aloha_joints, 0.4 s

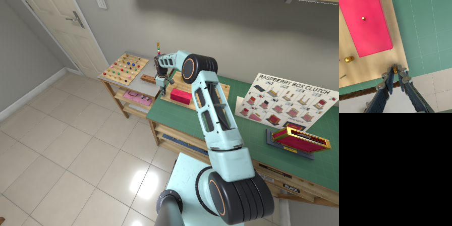R joints -33 70 21 55 -23 59 -38, 511 448 35, 0 0 -100, -100 -2 0, 13. Torso joints 399. Base. Camera -18 163 720, 48 21 -85, 40 -91 0
[-0.584, 1.213, 0.366, 0.965, -0.401, 1.027, -0.655, 0.10, 0.399, 0.000, 0.000, 0.000]

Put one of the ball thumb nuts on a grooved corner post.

[-0.579, 1.173, 0.372, 0.978, -0.393, 1.054, -0.656, 0.00, 0.399, 0.000, 0.000, 0.000]
